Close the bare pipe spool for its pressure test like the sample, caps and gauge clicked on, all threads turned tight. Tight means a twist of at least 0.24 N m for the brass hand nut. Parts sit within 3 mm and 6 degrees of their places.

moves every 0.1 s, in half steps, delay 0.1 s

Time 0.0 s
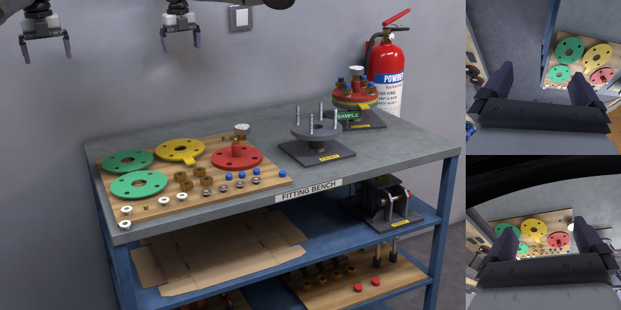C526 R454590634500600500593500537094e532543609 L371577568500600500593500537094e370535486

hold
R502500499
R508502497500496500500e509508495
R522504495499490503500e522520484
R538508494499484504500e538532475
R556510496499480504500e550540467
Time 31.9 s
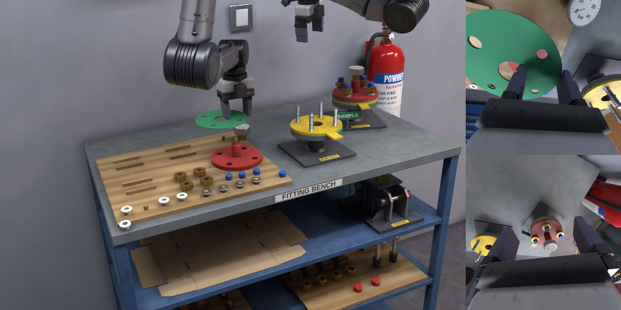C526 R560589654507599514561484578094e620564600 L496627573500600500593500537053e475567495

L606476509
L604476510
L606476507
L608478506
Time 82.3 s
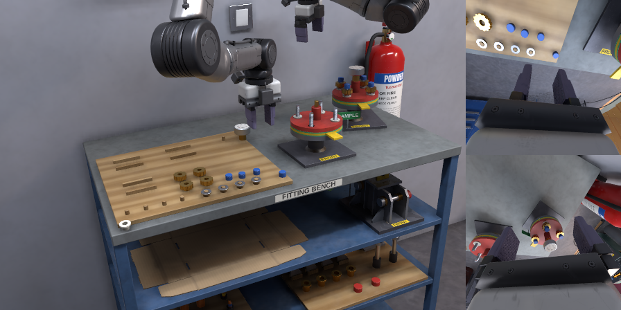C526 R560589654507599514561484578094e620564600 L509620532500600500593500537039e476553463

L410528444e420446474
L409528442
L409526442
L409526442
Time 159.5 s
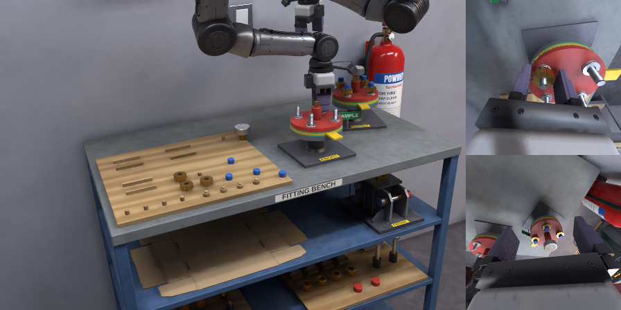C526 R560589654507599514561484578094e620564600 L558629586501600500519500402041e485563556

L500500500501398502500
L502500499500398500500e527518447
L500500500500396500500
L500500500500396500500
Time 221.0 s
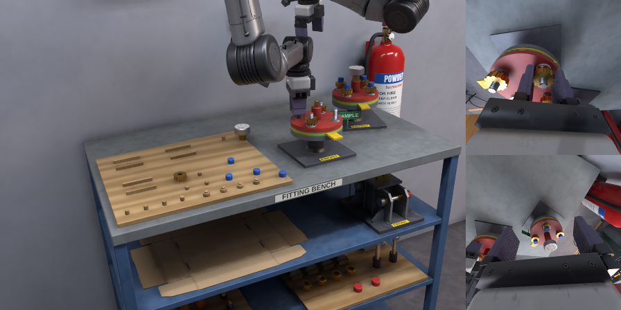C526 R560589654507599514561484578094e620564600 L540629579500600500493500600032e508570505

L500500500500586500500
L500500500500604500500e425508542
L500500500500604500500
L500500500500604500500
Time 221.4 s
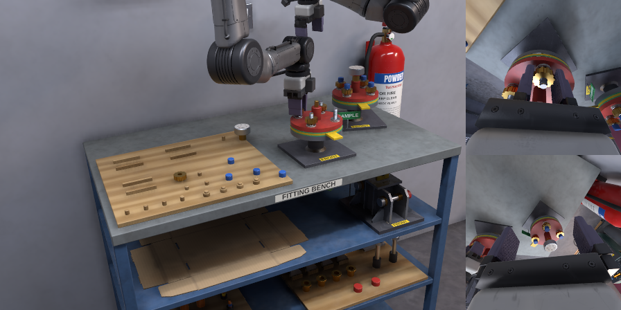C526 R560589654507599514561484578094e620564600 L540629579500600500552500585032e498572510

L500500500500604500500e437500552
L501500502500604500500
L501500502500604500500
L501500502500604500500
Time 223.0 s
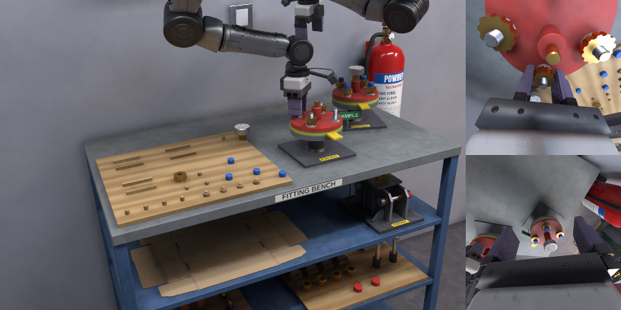C526 R560589654507599514561484578094e620564600 L540629579500600500448500414032e465556561

L502500499500604500500
L502500499500604500500
L502500499500596500510
L502500499500560500509
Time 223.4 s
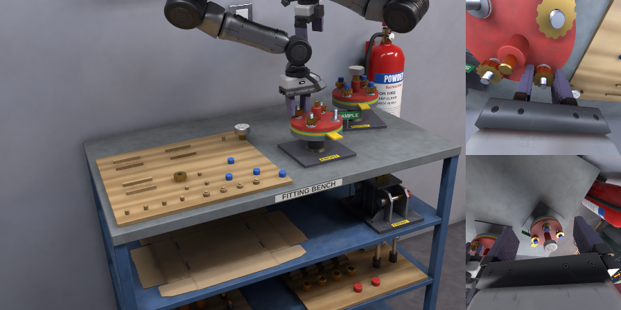C526 R560589654507599514561484578094e620564600 L540629579500600500403500476032e467547574

L502500499500520500500
hold
hold
hold
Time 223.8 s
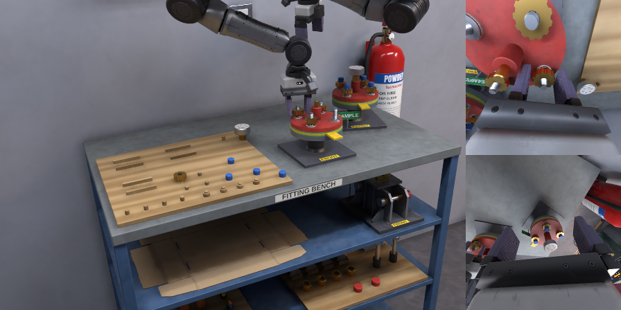C526 R560589654507599514561484578094e620564600 L541629579500600500400500493041e469544579

L498500501500492500500
L500500500500456500500
L500500500500418500500
L499500498500400500500
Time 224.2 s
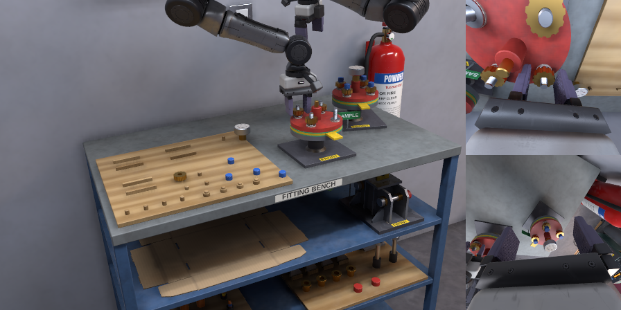C526 R560589654507599514561484578094e620564600 L541629579500600500404500471041e468546576

L500500500500396500500
L500500500500396500500
L500500500500396500500e499534441
L500500500500396500500
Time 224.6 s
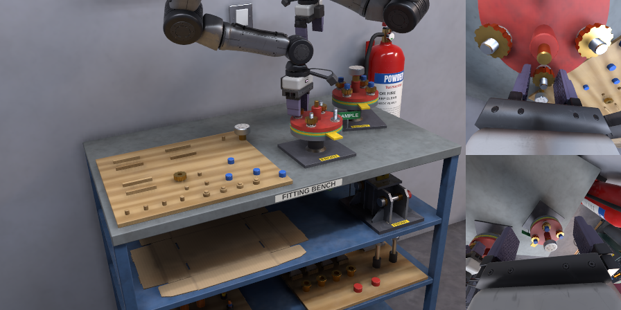C526 R560589654507599514561484578094e620564600 L541629579500600499453500412041e465555563

L501500502500396500500
L502502499500396500500
L499502498501396502500
L499500498501396502500e520528441
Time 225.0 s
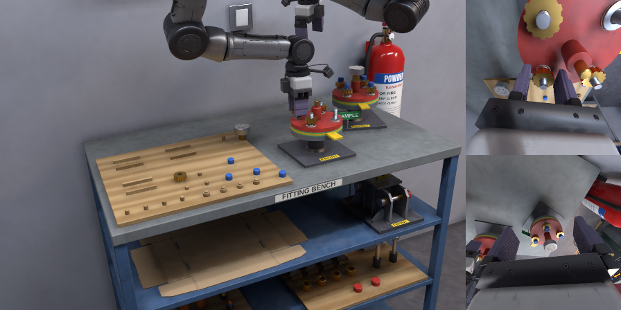C526 R560589654507599514561484578094e620564600 L541629579500600499529499404041e467562549

L500500500500398500500
L501500502502398499500
L500500500500398500500
L502500499500396500500
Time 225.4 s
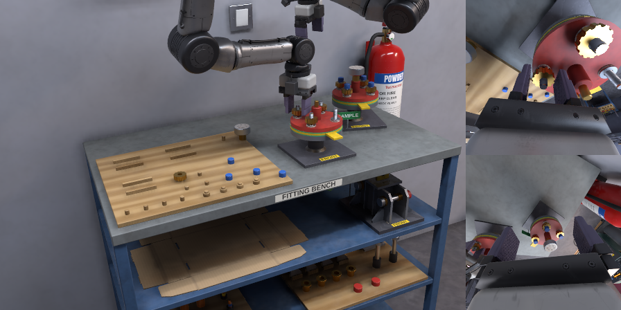C526 R560589654507599514561484578094e620564600 L540629579500600500588500452041e473568536

L500500500501396502500e543514446
L502500499501398502500
L501500502500396500500
L500500500500396500500
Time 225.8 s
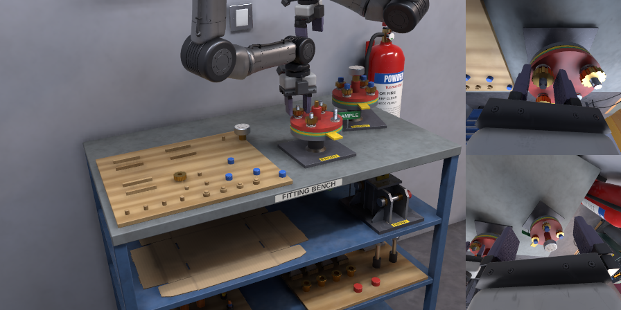C526 R560589654507599514561484578094e620564600 L540629579500600499596500529041e482571523

L500500500501398502500e556504452
L502500499503398501500
L500500500502396499500
L502500499500398500500e567492461
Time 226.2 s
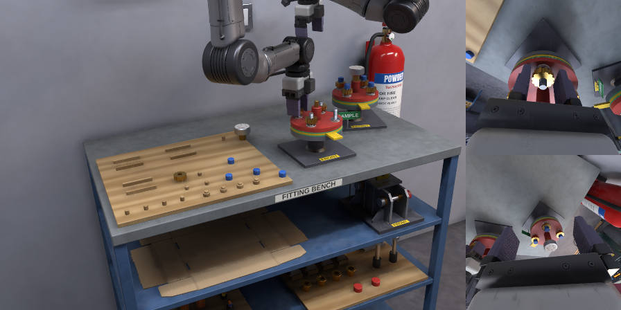C526 R560589654507599514561484578094e620564600 L541629579500600500547500588041e495572512

L501500502500404500500
L501500502500440500500
hold
L498498501501498502500
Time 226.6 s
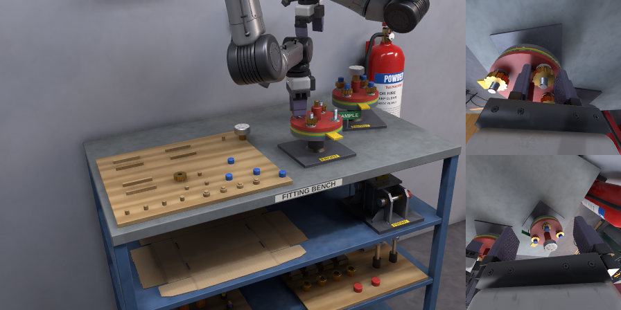C526 R560589654507599514561484578094e620564600 L541629579501600499493501600041e508570505

L500498500501500502479
L502500499
hold
hold
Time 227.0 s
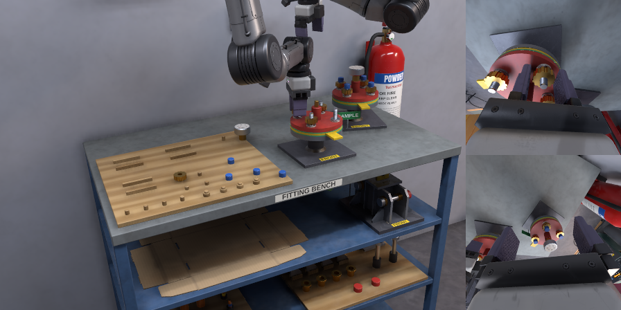C526 R560589654507599514561484578094e620564600 L541629579500600500493500600041e508570505

hold
hold
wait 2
L500500500500546500500e461508515
L500500500500592500500
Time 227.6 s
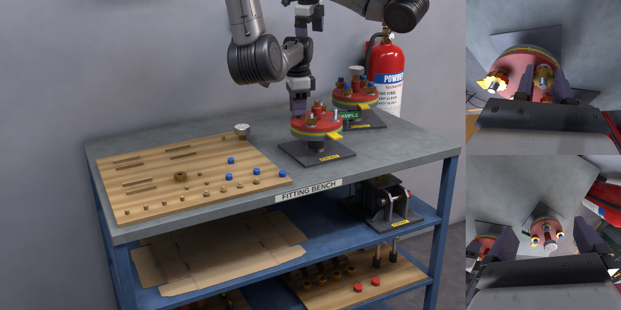C526 R560589654507599514561484578094e620564600 L541629579500600500493500600032e508570505

L500500500500610500500
L500500500499610498500e425504546
L500500500499610498500
L501500502500608500500
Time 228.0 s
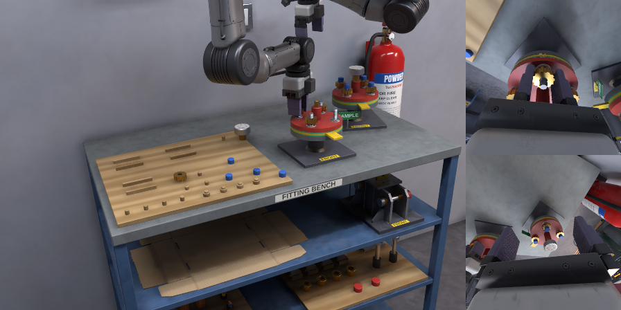C526 R560589654507599514561484578094e620564600 L540629579500600500562500578032e493572513

L501500502500608500500e439494558
L501500502500608500500
L501500502500610500500
L503500501500610500500
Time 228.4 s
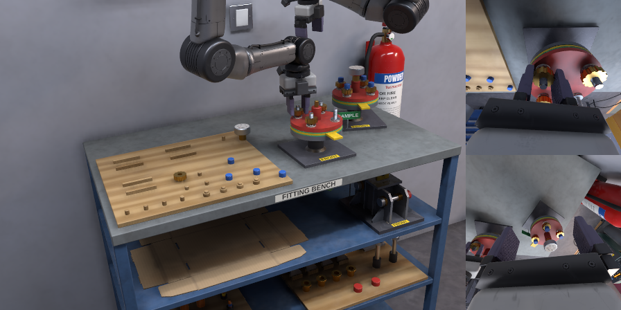C526 R560589654507599514561484578094e620564600 L540629579500600500598500518032e480571525

L503500501500610500500e457478567
L503500501500608500500
L503500501500608500500
L503500501500610500500
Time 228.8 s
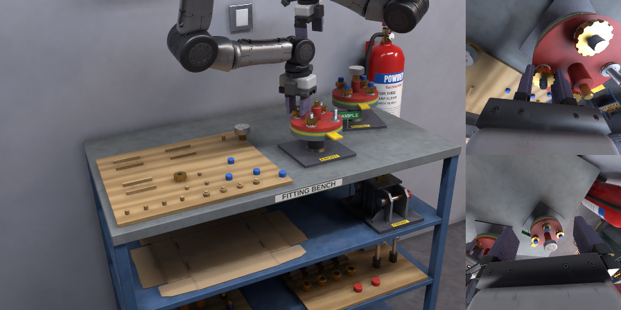C526 R560589654507599515561484578094e620564600 L540629579500600500574500433032e471566539

L503500501500610500500
L503500501500608500500e482466571
L502500499500608500500
L502500499500608500500
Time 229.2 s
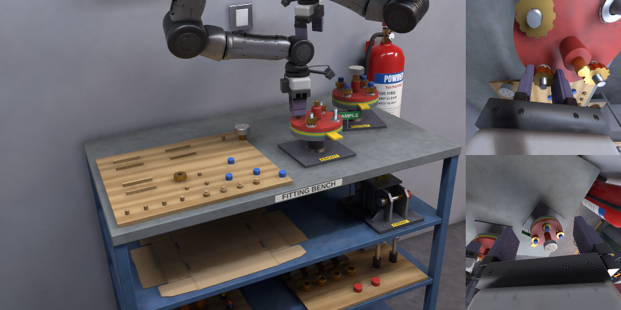C526 R560589654507599514561484578094e620564600 L540629579500600500500500400032e466560553

L502500499500608500500
L502500499500604500500
L502500499500586500500
L502500499500566500500
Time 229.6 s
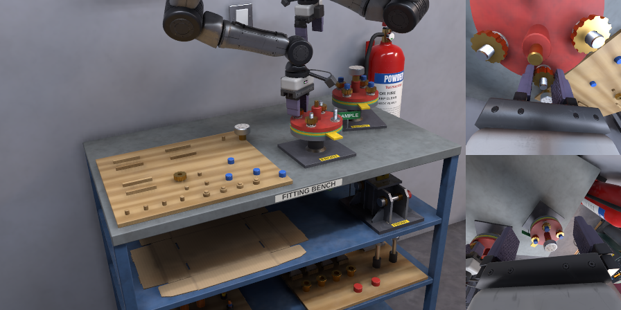C526 R560589654507599514561484578094e620564600 L540629579500600500428500431032e466552567

L502500499500548500500
L502500499500536500500
L502500499500520500500
hold
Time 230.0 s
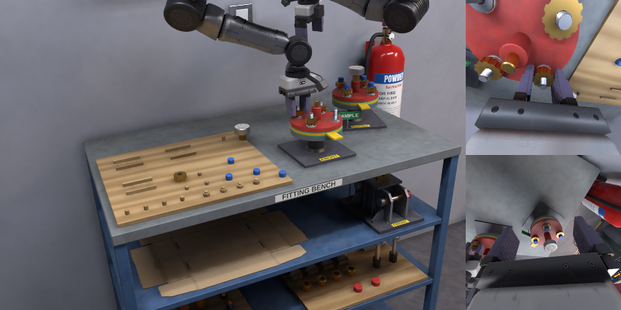C526 R560589654507599514561484578094e620564600 L540629579500600500407500463032e467548573

hold
L502500499500504500510
L502500499500504500509
hold
hold
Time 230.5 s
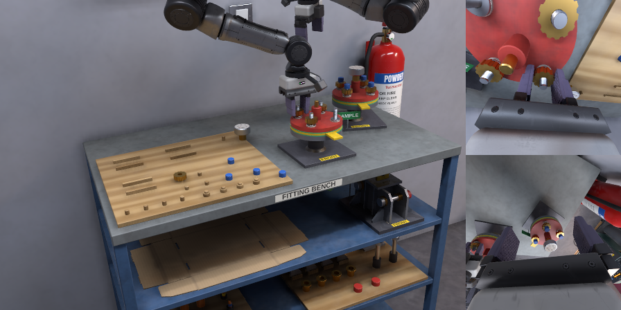C526 R560589654507599514561484578094e620564600 L540629579500600500406500465032e467548574

hold
hold
L498492501
L498476501
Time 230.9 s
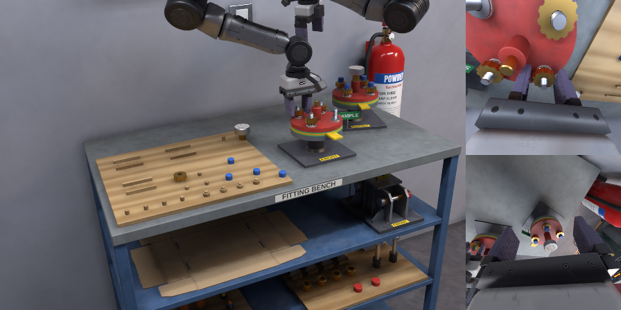C526 R560589654507599514561484578094e620564600 L541629579500600500406500466041e467548574

L491452497500488500503
L479426488500466500500e457484497
L456426477500442500500
L431444464500424500500
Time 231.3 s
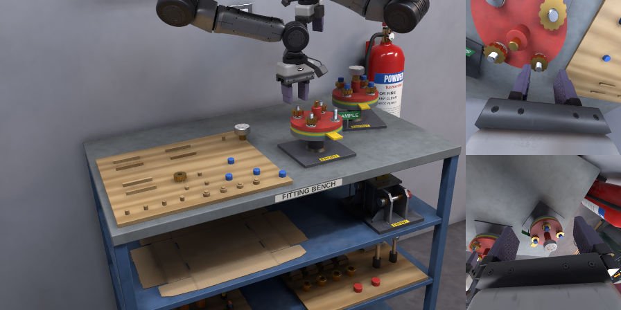C526 R560589654507599514561484578094e620564600 L539619578500600500410500456041e462545574

L413472453498410501503
L408496451498402501500
L408514453500398500500
L413526453500398500500
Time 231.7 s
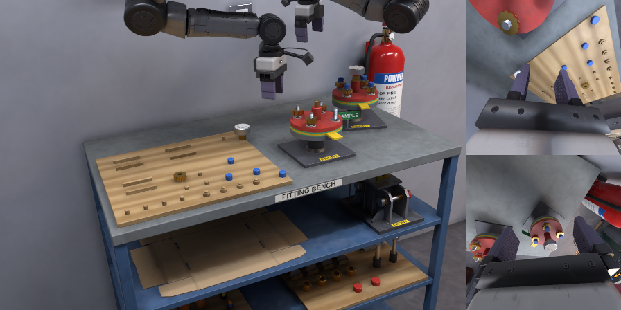C526 R560589654507599514561484578094e620564600 L522612569500600500455500411044e443547556

L417532454500396500500
L420534457500396500500e460494387
L423536458500398500500
L422536461500398500500
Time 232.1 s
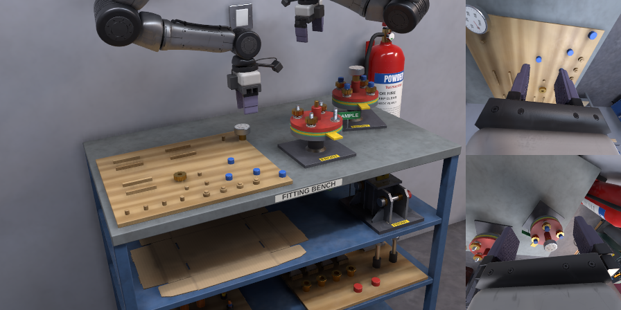C526 R560589654507599514561484578094e620564600 L501619558501600500540500408044e431547530

L424538460498398501500
L424538460498398501500
L421540459501398502500e487476422
L418542456501400502500e490474432
